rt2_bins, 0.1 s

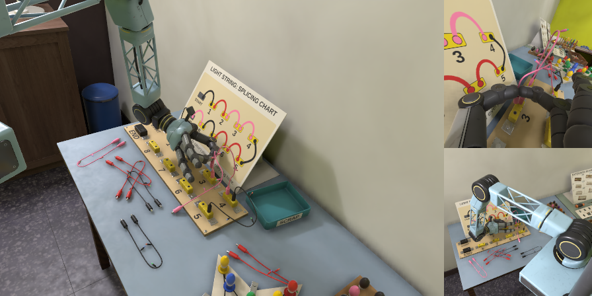R 681 -172 96, -3 -97 -25, -99 -2 17, 0, tips 0 -10 158, 30 110 168, 0 9 161, -30 111 168. Base. Camera -15 -559 751, 70 36 -61, 52 -85 9

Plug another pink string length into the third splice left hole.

0 128 128 128 128 128 128 254 128 129 128 128 128 128 128 127 128 128 127 129 128 128 128
